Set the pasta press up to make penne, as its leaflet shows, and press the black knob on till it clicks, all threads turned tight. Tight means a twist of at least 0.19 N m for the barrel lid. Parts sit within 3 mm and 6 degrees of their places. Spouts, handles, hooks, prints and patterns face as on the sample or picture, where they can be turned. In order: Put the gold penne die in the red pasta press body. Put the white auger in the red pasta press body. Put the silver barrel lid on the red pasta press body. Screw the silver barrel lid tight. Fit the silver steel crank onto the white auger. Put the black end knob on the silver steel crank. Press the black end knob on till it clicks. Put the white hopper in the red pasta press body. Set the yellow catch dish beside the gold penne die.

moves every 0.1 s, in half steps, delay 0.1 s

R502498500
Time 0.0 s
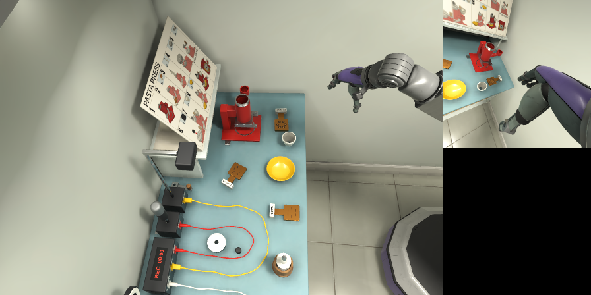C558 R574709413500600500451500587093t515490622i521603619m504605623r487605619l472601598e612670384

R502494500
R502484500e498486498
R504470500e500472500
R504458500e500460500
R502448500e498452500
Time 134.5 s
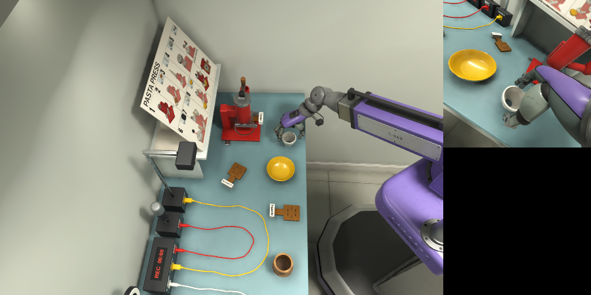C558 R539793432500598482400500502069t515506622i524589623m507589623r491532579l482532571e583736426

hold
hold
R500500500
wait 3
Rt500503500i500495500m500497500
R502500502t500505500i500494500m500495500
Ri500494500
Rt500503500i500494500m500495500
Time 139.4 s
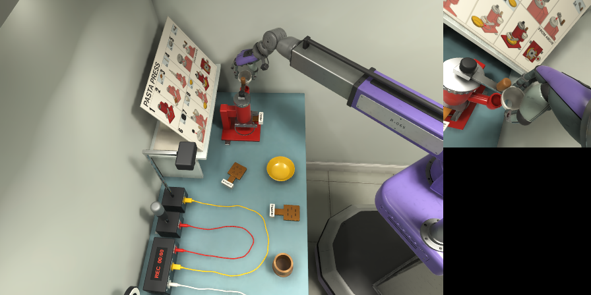C558 R497750482497600504404496528051t515512623i524578623m506578623r492529564l483531557e544701458

hold
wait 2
R501500490498500500500
R498504482496500498500
R498508478494500499500
R498508478
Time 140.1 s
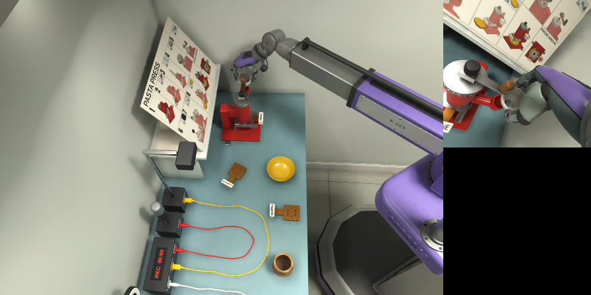C558 R496751481498600503404497528051t515512623i524578623m506578623r492529564l483531557e543701457

R500504480496500500500
R500500486
R501500488
R501500490
R504502496494500501500
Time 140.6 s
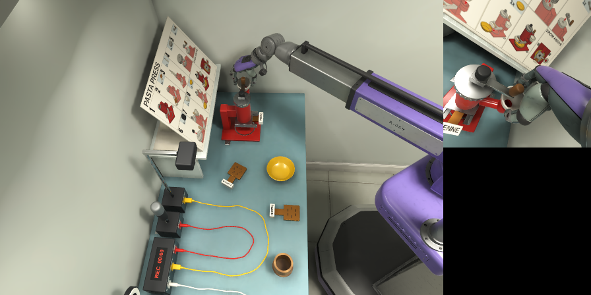C558 R495753476498600500404498529051t515512623i524578623m506578623r492529564l483531557e542703454

R505504506486500502500
R503506512480498502500
R503508512480498502500
R505508512480500502500
R505506512482500502500
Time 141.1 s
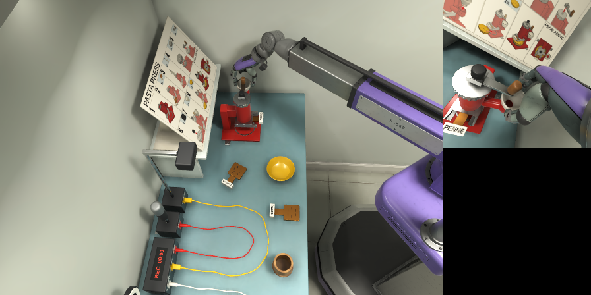C558 R495755477497599486404501528051t515512623i524578623m506578623r492529564l483531557e542705461

R505502508488498501500
hold
R504498500m500489498
hold
Rt501516497i499491499m500491498
Rt500505499i500497500m500497499r500500499
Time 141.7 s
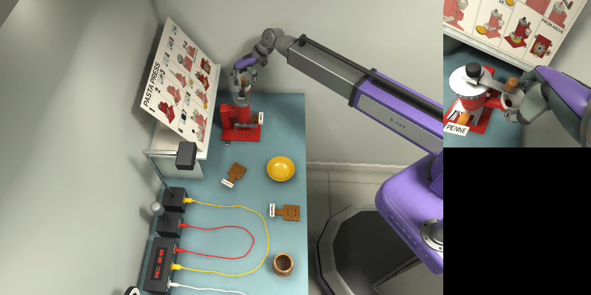C558 R496756478496598479404502527051t515512623i524578623m506578623r492529564l483531557e543706466

R502498500t500499500i500501500m500500499r500500499
Rm500501500r499500500
Rt500499500r499500500
Rt500499500i500501500m500501500r500500499
R504498500t500497500i500503500m500502500r500500499
Rt500494499i500508500m500507500r500500503l500499504
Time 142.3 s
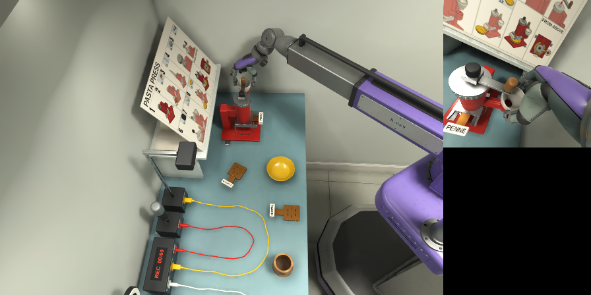C558 R495756478496598479404502527055t515510623i524580623m506580623r492529565l483531557e542706466

Ri500508500m500508500r500501507l499500505
Rt500498500i500505500r500501505l499501509
R502486500t500501500r500500503l500501508
R502472502r499502507l500501508
R505460510l500500505
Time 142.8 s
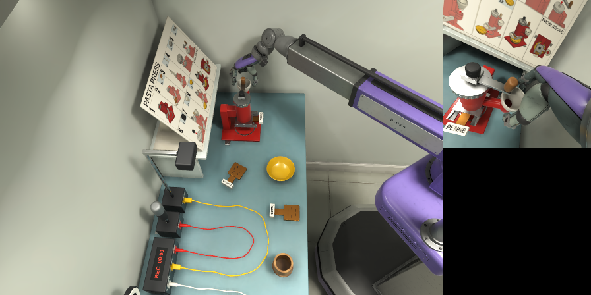C558 R496755479496598479404502527069t515505622i524589623m506588623r492529571l482531565e542706466

R506454519l500501503
R506458521l500501502
R504466520r500500501
R503478512
hold
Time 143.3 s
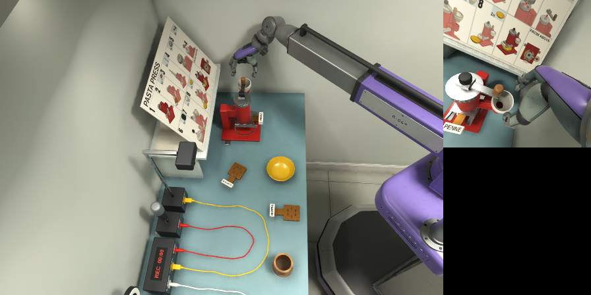C558 R496746483496598479404502527068t515506622i524589623m506589623r491531578l481532570e543697470

hold
R520496496502502502500t500501500i500501500m500499500
R542496493502502504500t500505500i500497500m500495500
R567498487505500508500t500508500i500494500m500492500
R586504477507496511500t500511500i500491500m500490500
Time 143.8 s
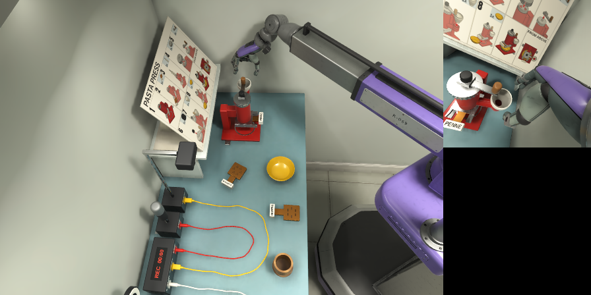C558 R500745483495598480404501528066t515508622i524588623m506587623r491531578l481532570e547697469

R592512460510492515500t500509500i500490500m500489500
R591522446510486517500i500489500m500489500
R579530433510480517500t500504500i500489500m500489500
R570540422510476517500t500504500i500489500m500492500
R553546416508474519500t500505500i500494500m500494500
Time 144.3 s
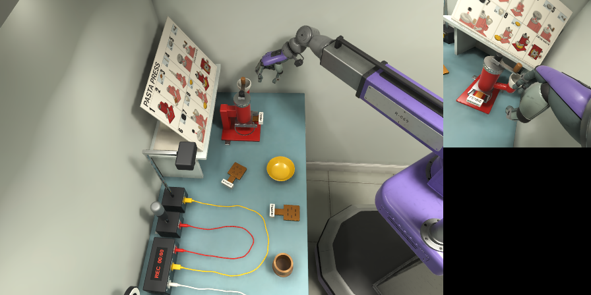C558 R521750472483598488403485518038t515519622i524573623m506571623r491531578l481532570e572704456

R545550413506470519500t500507500i500494500m500496500
R537552414506470519500t500509500
R533554414504470520500t500505500
R531558412502468518500t500505500
R529558412502466518500t500504499i499497500m500497499r500500499l501500500
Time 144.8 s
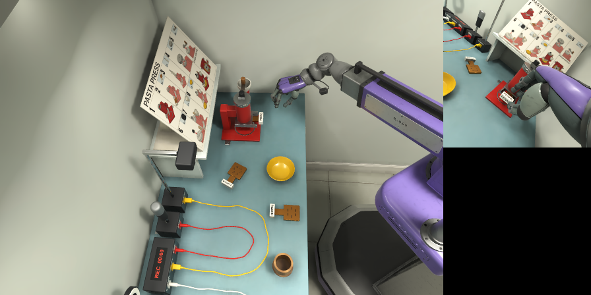C558 R532763449468594489406467492020t515529622i524564623m506564623r491531578l481532570e587720440

R525556415500468516500t500502500i499500500m500499500
R525558415500468516500i500501500
R523560415498468514500m500501500
R521560415498466514500m500501500
R520558421495468513500
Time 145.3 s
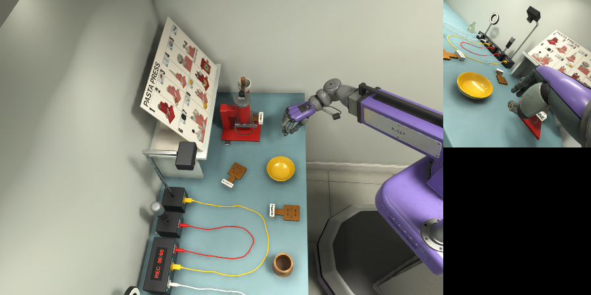C558 R538778426459589480418454466017t515531622i524564623m506563623r491531578l482532570e594738430

R517550432495472511500
R513538448497480508500
R508524465498486504500
R504512483498492500500
hold
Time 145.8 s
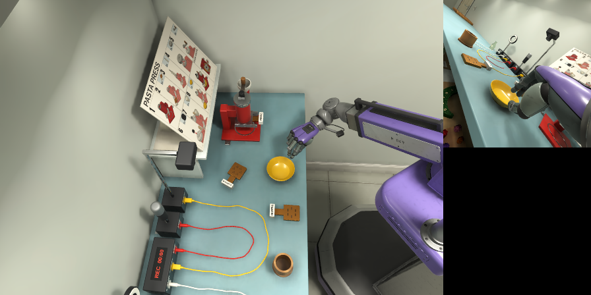C558 R541790409456584469432446451018t515531622i524564623m506563623r491531578l482532570e594751424

hold
hold
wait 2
R500498502
hold
R500500500
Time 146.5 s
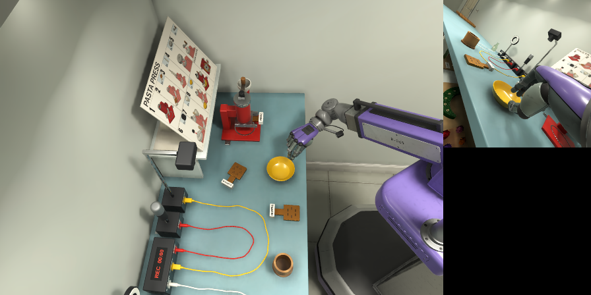C558 R541790409457584468432446450018t515531622i524564623m506563623r491531578l482532570e593751424

hold
hold
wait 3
R500510498500500502500
R498524496
R494530497
